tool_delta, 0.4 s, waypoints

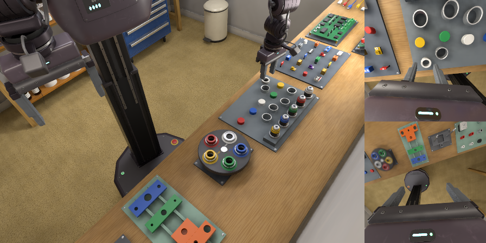R -248 323 337, 0 100 0, -83 0 -55, 110. L 275 681 800, 0 100 0, -82 0 -57, 42. Base. Camera 1581, -8 76 64, 99 10 0

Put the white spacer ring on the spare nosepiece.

R500500500 L500502529500500500500 B500500500
